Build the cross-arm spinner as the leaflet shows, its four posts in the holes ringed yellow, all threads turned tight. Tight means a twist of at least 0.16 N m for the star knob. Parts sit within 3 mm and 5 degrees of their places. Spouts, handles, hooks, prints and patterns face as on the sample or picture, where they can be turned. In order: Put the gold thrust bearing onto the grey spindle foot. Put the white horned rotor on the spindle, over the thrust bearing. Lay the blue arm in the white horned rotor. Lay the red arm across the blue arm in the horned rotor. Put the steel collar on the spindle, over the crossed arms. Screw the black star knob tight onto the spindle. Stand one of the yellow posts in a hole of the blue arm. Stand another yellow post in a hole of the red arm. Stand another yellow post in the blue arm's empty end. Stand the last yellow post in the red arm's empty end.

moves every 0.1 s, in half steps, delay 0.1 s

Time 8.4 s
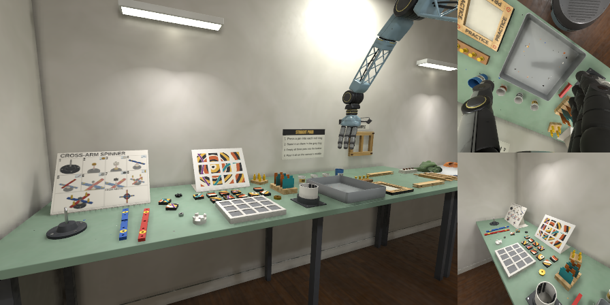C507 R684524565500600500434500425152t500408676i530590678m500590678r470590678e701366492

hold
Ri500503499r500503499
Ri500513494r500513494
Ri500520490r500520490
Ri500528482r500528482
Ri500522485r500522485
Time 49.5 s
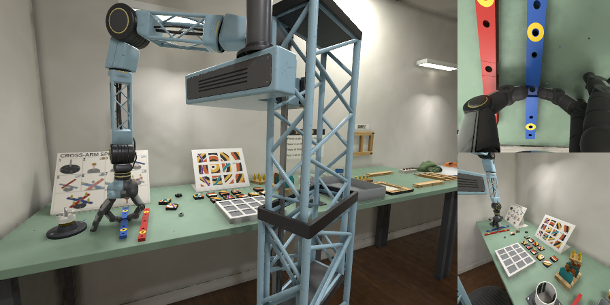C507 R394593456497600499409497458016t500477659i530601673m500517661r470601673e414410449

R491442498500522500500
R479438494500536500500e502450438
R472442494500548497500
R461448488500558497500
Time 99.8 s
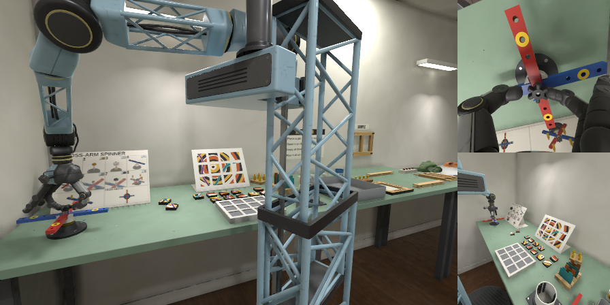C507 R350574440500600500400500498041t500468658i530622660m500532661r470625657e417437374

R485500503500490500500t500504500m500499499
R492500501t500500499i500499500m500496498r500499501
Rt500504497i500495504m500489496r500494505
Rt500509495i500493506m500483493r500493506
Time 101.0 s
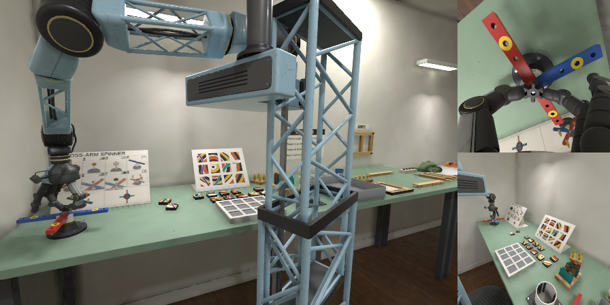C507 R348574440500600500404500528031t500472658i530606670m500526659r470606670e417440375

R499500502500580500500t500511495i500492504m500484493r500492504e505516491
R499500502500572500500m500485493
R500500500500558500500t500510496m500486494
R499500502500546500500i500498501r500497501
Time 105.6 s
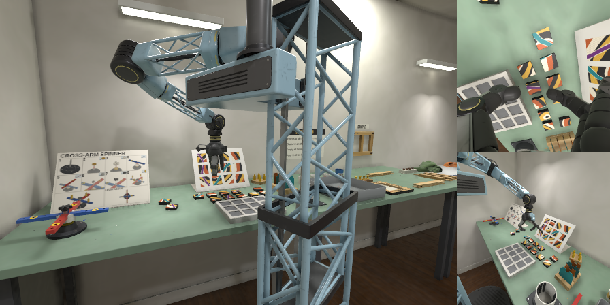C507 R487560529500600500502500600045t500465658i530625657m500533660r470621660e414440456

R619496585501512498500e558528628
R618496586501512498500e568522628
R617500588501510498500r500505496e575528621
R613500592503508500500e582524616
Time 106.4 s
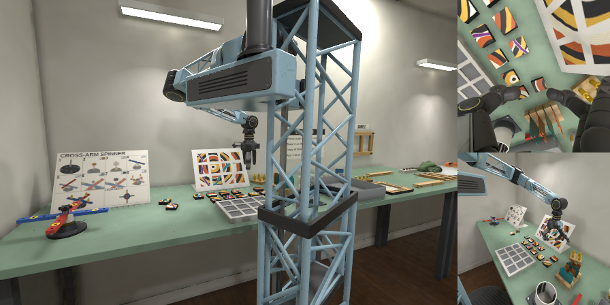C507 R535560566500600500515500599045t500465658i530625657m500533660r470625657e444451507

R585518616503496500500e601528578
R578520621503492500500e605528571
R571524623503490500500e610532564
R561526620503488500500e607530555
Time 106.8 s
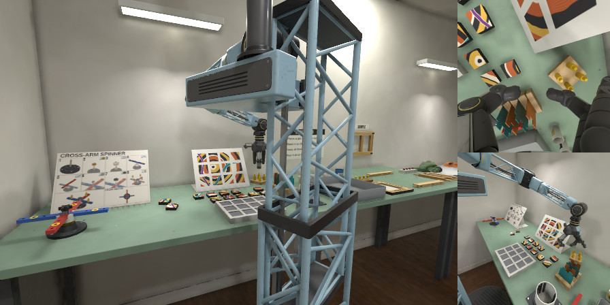C507 R554564589500600499513501599045t500465658i530625657m500533660r470625657e466457524

R549530606503488500500e598530543
R533528578504490501500e575528527
R516530548504494501500e546524513
R503524522e519514505
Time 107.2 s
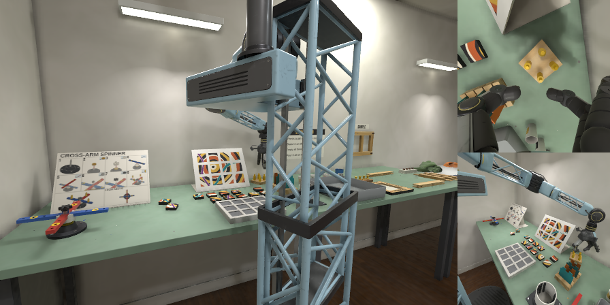C507 R565570611500600499505501600045t500465658i530625657m500533660r470625656e487463534

hold
hold
hold
R500500500
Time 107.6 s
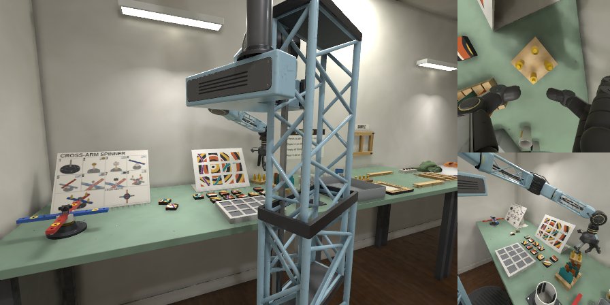C507 R566573614500600500504500600045t500465658i530625657m500533660r470625656e490465535

hold
R500506500m500498500
R499526502t500503500m500495500
R499550502501498498500
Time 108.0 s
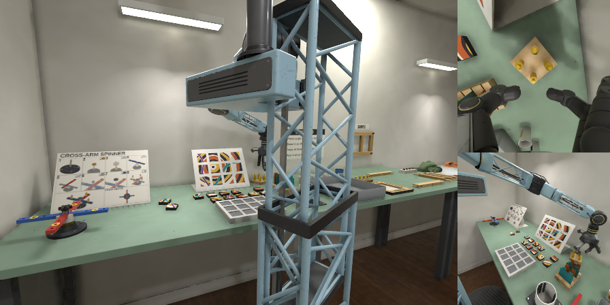C507 R566573614500600500504500600045t500465658i530625657m500533660r470625656e490465535

R499564502t500504500m500495500e515536497
R499560502t500502500m500500501e516540495
R500544500500500500500t500504499i500499501m500495498r500498502
R501526498t500501500i500500499m500499500r500500501
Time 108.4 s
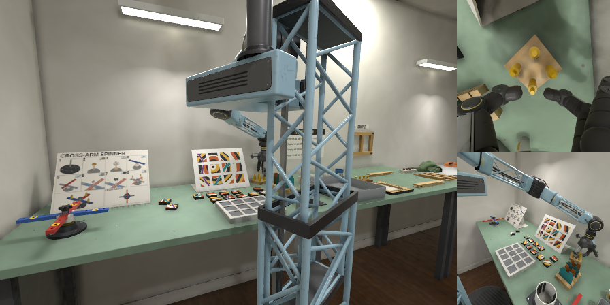C507 R565584614501600500503500600037t500468658i530625657m500528660r470625656e493472534

R500510500m500498500
Rt500505499i500498502m500492498r500497503
R500500500t500501500i500503497m500500501r500499500
Rt500502499i500504496m500498499
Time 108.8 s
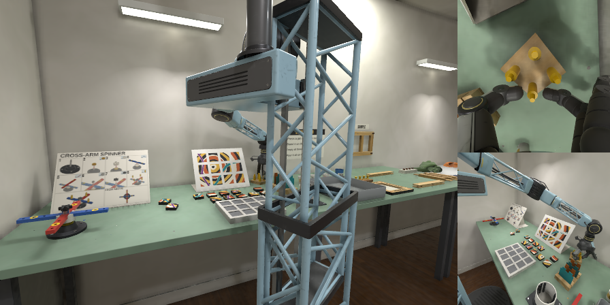C507 R565588614500600500503500600032t500470658i530620661m500525659r470624658e495474534

Rt500501501m500500502r500502498
Rt500504501m500496501
Rt500505501
Rt500505500m500495500
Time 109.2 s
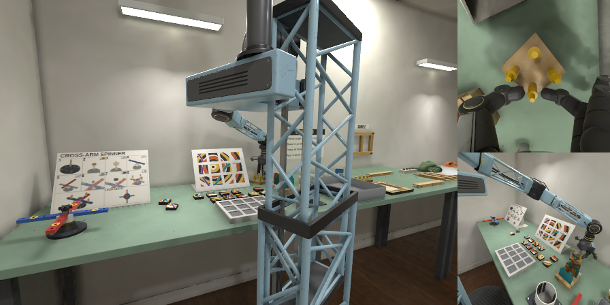C507 R566588614500600500503500600027t500472658i530620661m500522660r470624657e495474534

Rt500505500m500495500
Rm500495500
Rt500504500m500495500
Rt500499499m500499499
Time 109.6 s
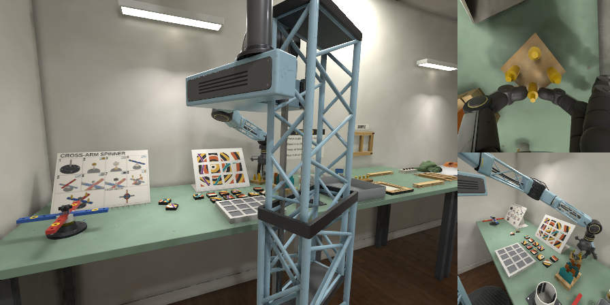C507 R566588614501600500503500600016t500477658i530620661m500517660r470624657e495474534

Rt500504497i500503497m500491495r500497503
Rt500509494i500499501m500484490r500493506
Rt500513493i500496504m500480488r500493506
Ri500494505r500492506
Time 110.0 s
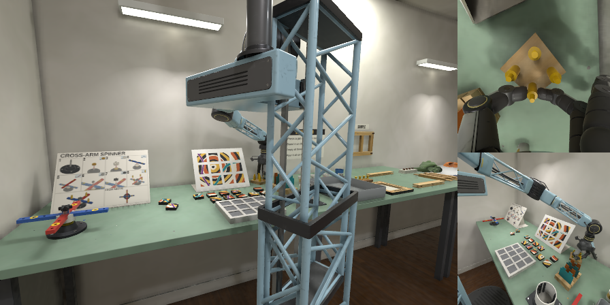C507 R566588614501600500503500600012t500478657i530618662m500514659r470622659e495474534

Rt500513494i500493505m500480489r500492506
Rt500513494i500492505m500479488r500492506
Rt500514494i500494504r500492505
R500494500t500514493i500493504m500478486r500492505
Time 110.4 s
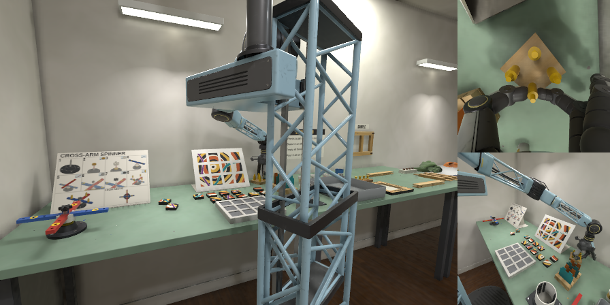C507 R566588614501600500503500600011t500480657i530611668m500514659r470612667e495474534

R500470500i500493504m500477486r500492505
R496444495r500492505e478468503
R488424476500504500500i500495503r500494503e452458493
R476418449500508500500i500496502r500497501e427450484
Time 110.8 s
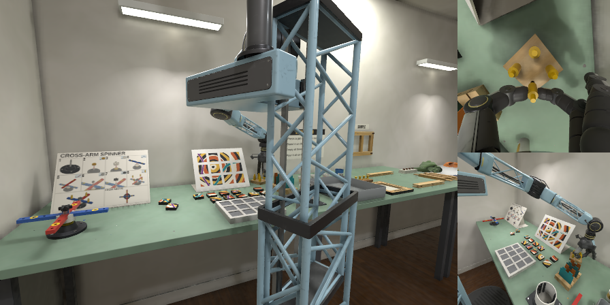C507 R565582614500600501503499600011t500480657i530603673m500514659r470603673e492470534

R461426419500510500500r500498501e403448468
R445442394498512499500i500498501r500497501e390454456
R433458380497514500500i500498501r500496502e386462442
R425470379497514500500e389468434
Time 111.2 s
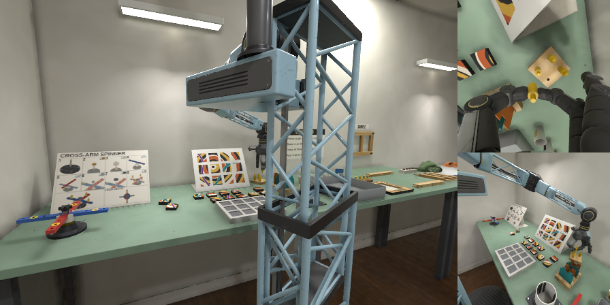C507 R558568599501600502510498599011t500480657i530599675m500514659r470599675e474460528

R418478381497510500500e392470427
R408484386497508500500e396474419
R402490389497506500500e399474412
R397494395e404474405
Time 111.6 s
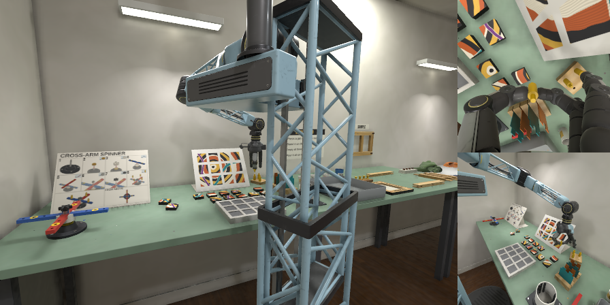C507 R542562575500600502518498598011t500480657i530598676m500514659r470596676e451453513

R393498397e409474399
R391500403e412480389
R387502405497498500500e418476384
R386502409e425474379
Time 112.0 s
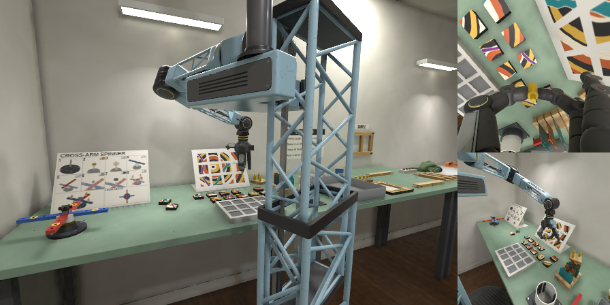C507 R520561554500600502519498598011t500480657i530597676m500514659r470596676e431448492

R384504411499496502500e433472375
R383504412500494500500e441464371
R382506414500494500500e451464371
R382506414499494502500e457464369
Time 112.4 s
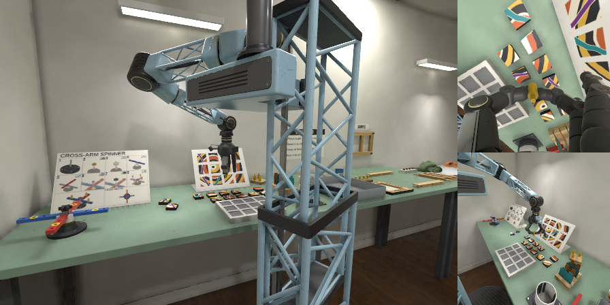C507 R496562536501600503517497599011t500480657i530597676m500514659r470596676e417443465

R382504417499494502500e467468369
R382504417499494502500e475462369
R382508417500494500500e483462371
R382508417500494500500e491462374
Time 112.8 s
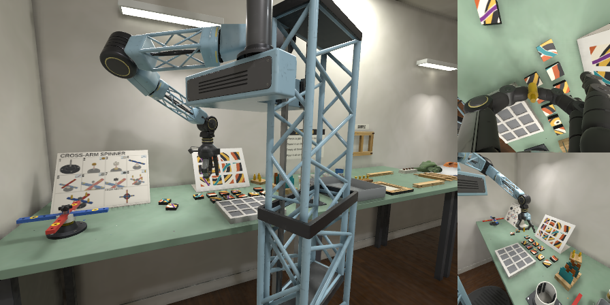C507 R472563518500600503512497599011t500480657i530597676m500514659r470596676e410436438

R382506417499494502500e498462382
R381504418499494502500e504464390
R381508418499492502500e509470396
R381508418500492500500e513468401
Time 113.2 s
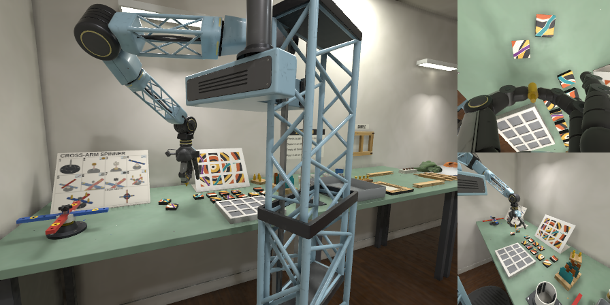C507 R447565501500600503508497600011t500480657i530597676m500514659r470596676e409428413

R381506418500494500500e517470407
R381506418499494502500e518474415
R381506418500494503500e520484422
R380504420500492503500e520486432
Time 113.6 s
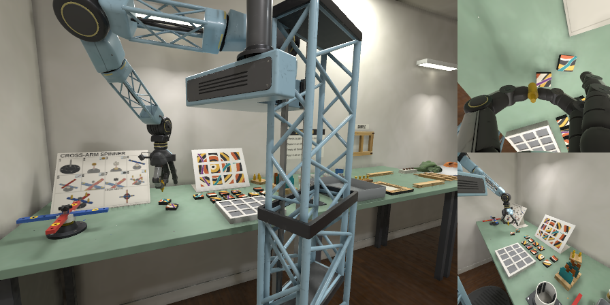C507 R423566484500600503504497600011t500480657i530597676m500514659r470596676e412423393

R381506418500492500500e520494435
R381506418500494500500e519500439
R381504418500494503500e518508443
R383504420500494503500e515512454
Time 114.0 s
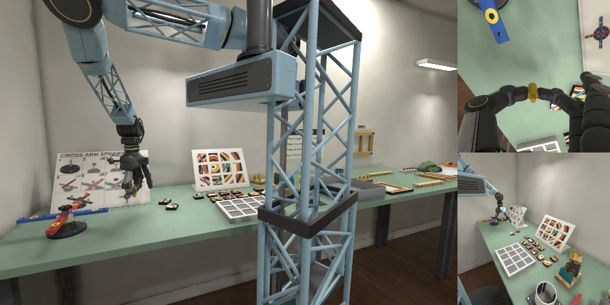C507 R398567467500600504499496600011t500480657i530597676m500514659r470596676e416422380

R392506427499494502500e511520466
R408508439499494502500
R438514460
R464516477500498503500
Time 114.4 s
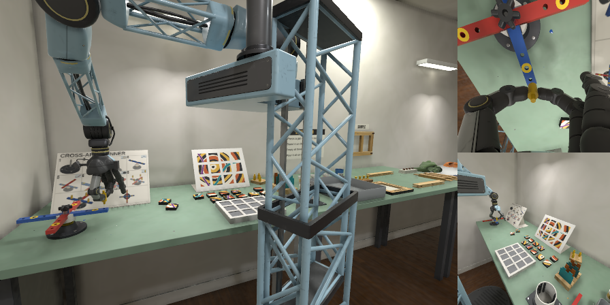C507 R376569452500600503495497600011t500480657i530597676m500514659r470596676e419425371

R489512491
R498504499
hold
hold
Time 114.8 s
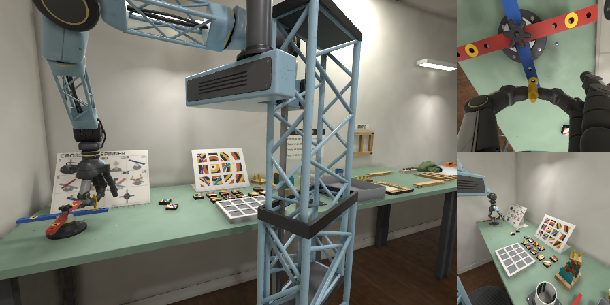C507 R371571449499600504494496600011t500480657i530597676m500514659r470596676e419427371

hold
R500500500
R499500502501500498500
R495502504501500496500
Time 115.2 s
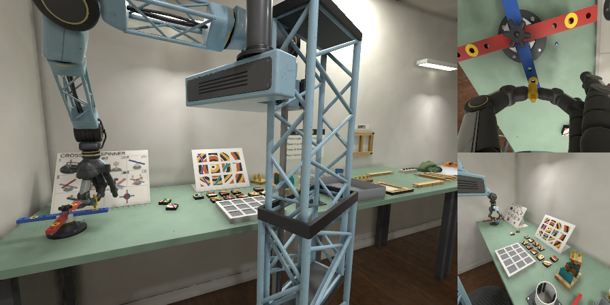C507 R371571449499600504494496600011t500480657i530597676m500514659r470596676e419427371

R495504504
R499508502501500498500
R502508501
R501506498
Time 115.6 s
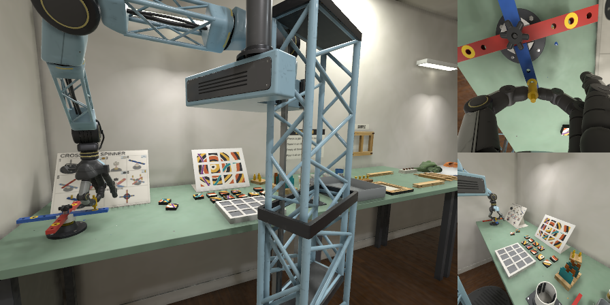C507 R371572449501600504494496600011t500480657i530597676m500514659r470596676e419429371

R500506500
R502508501t500513494i500499500m500476485r500499500e501512496
R502508501
R500508500
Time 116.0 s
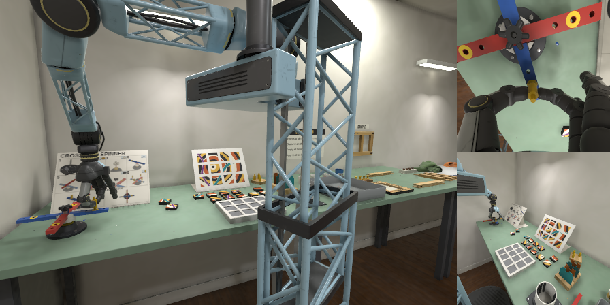C507 R371574449501600505494495600011t500480657i530597676m500514659r470595676e419431371

R500510500i500498501
R500512500
R500514500
R500514500
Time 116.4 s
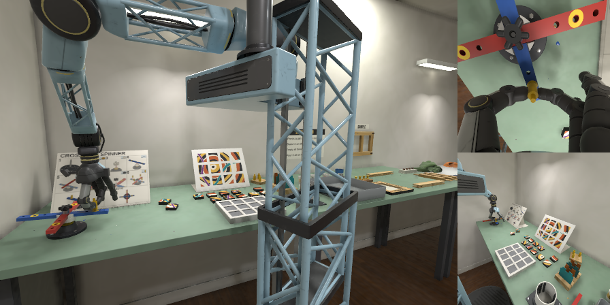C507 R371575449501600505494495600011t500480657i530595676m500514659r470595676e419432371

R500516500
R500516500
R500514500
hold
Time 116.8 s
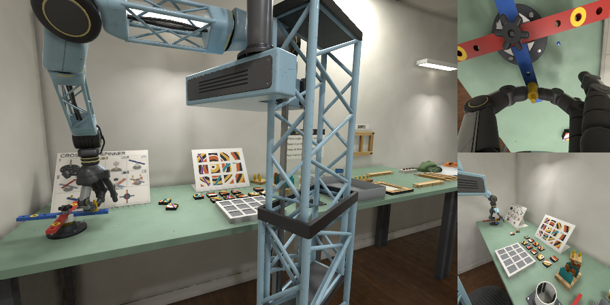C507 R371577449500600505494495600011t500480657i530594677m500514659r470595676e418433372

R500514500
hold
Rt500514493m500477486
R500512500
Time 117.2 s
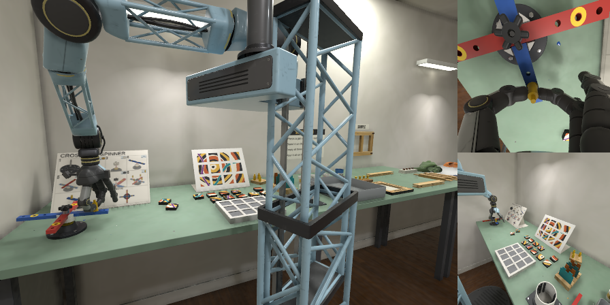C507 R371577449500600505494495600011t500480656i530594677m500515659r470595676e418433372

hold
R500504500
R500496500
R500492500
R500490500
R502490501e503500492
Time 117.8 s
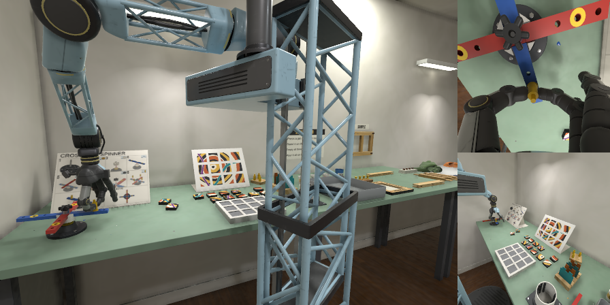C507 R370576449500600505494495600011t500480657i530594677m500514659r470595676e418432372

R502490501
hold
hold
hold
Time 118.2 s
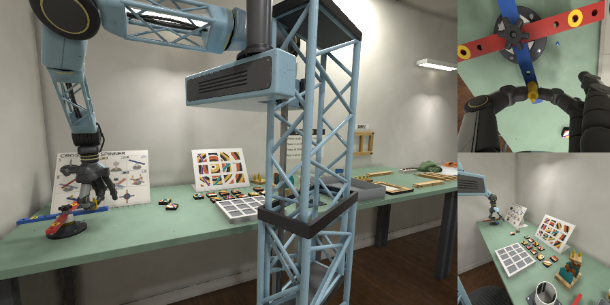C507 R371575449501600505494495600011t500480657i530594677m500514659r470595676e419432371

R500502500t500510495m500482490
R500504500t500504498m500493497
R500506500t500499500m500499500
Rm500501500
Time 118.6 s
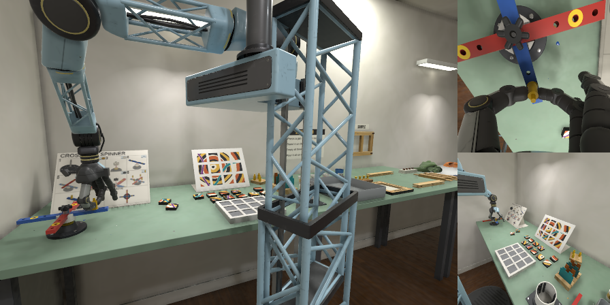C507 R371575449501600505494495600011t500480657i530594677m500515660r470595676e419432371

Rt500499500
Rm500500499
Rt500497499m500502499
Rt500493500i500510495m500508500r500510495
Rt500489501i500517491m500512500r500517491
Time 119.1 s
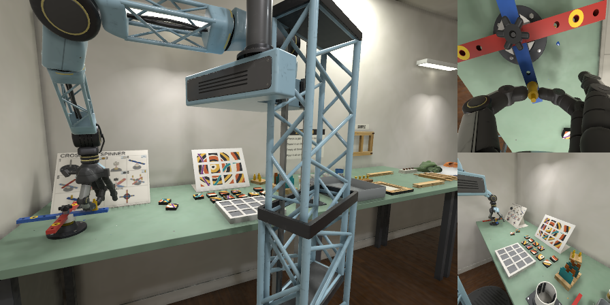C507 R370576449501600505494495600016t500478657i530594677m500517660r470595676e419432371

R502500501t500494501i500521487m500509500r500517490
Rt500498501i500519487m500504500r500516489
R502496501i500513490r500515489
R500476500i500509493
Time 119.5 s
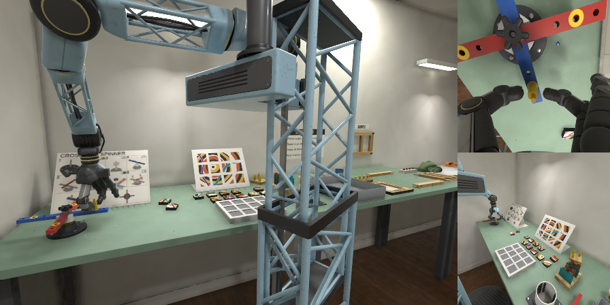C507 R371576449501600505494495600034t500470658i530615665m500527660r470612666e419432371

R503454502t500501500r500507495
R527446514500502500500i500503497r500502498e505454496
R556454528500506500500e504456501
R588468550498510499500r500502498e500466510
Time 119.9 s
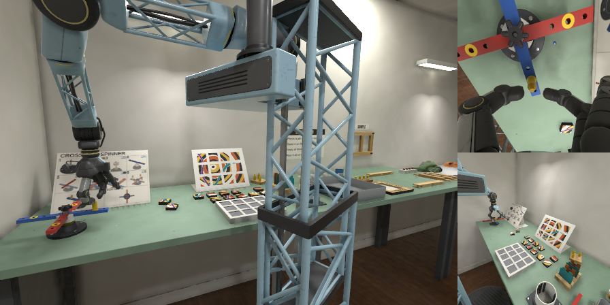C507 R372568450500600505494495600033t500471658i530624658m500527660r470623658e419426371

R607482565498512499500e493470525
R620494577498514499500r500504496e485480546
R620500583500514500500e480488558
R620502587500516500500e478498564
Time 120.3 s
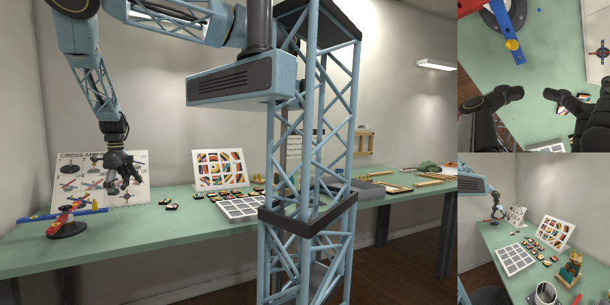C507 R393564462500600504502496600033t500471658i530624657m500527660r470622659e418419376

R617502588500516497500r500504496e477506568
R614502591500516497500e476512580
R613502592498516499500e476516590
R613502592500516500500e479524593
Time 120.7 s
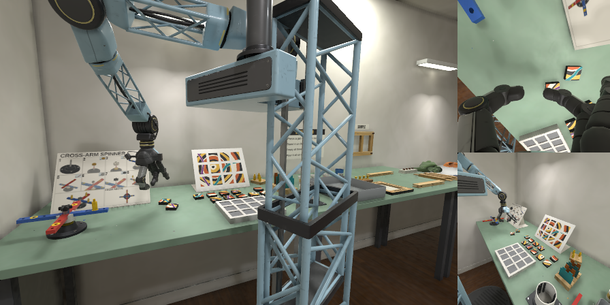C507 R417564480501600503513497599033t500471658i530624657m500527660r470622660e414419390

R613502592500514500500e481524599
R613502592500516500500e485530605
R614502591498516499500e489530613
R614502591498516499500e495534618
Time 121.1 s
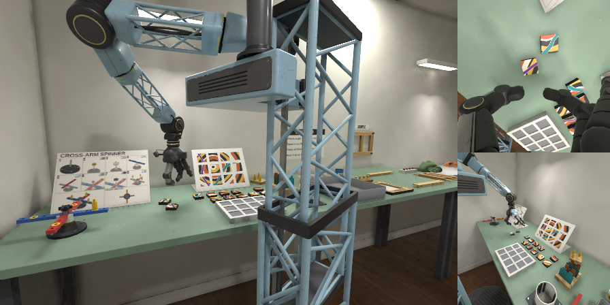C507 R440565499501600503524497597033t500471658i530624657m500527660r470622660e410424411

R613500592500516500500e501532622
R613502592500516500500e509536626
R612500591500516500500e518534630
R613500592500516500500e524530630
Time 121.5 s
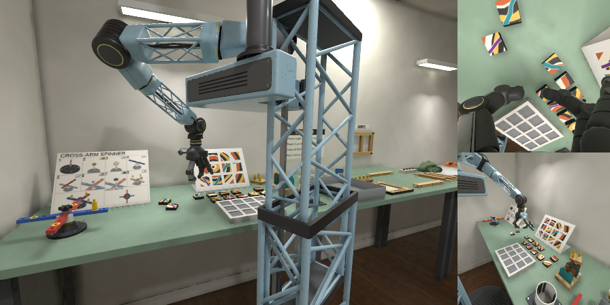C507 R464565518501600502535498594033t500471658i530624657m500527660r470622660e410431437

R613500590500516500500e534530632
R614502591500516500500e543532631
R612500591500516500500e549530626
R614502591501514498500e557530622
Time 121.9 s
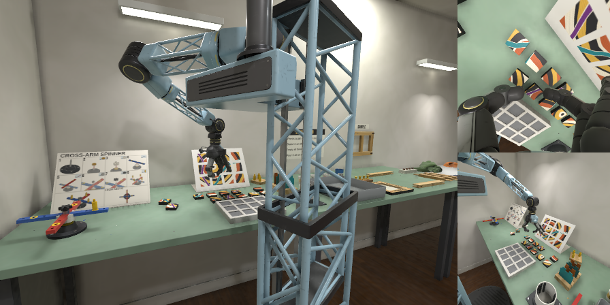C507 R487565537500600501545499589033t500471658i530624657m500527660r470622660e417437465

R612500594500514500500e564528620
R612506594500514500500e574528620
R609504594502514501500e577528610
R607504598503512500500e585522606
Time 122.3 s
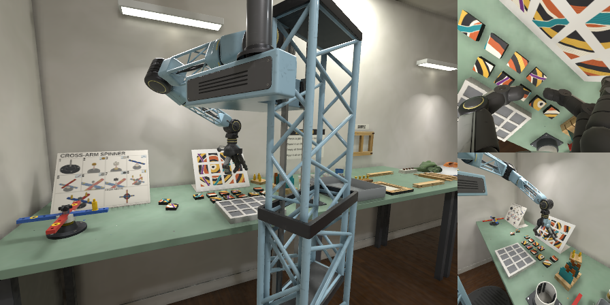C507 R510566556501600500554500584033t500471658i530624657m500527660r470622660e430444491

R605508599501510498500e590526600
R600510603500508500500e595528593
R599510604502506501500e601528588
R598510606503506500500e604530581
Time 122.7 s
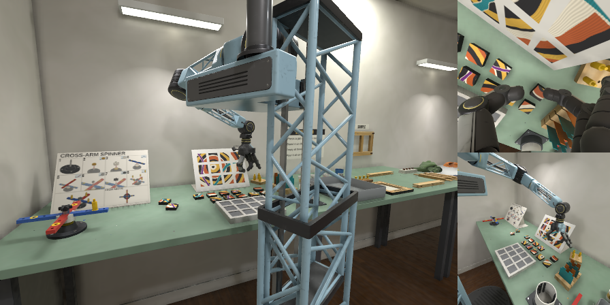C507 R532567577500600499561500580033t500471658i530624657m500527660r470622660e449449512

R592510607503504500500e605532571
R581514598503504500500e599530559
R568518583e591524550
R541522555e561524529
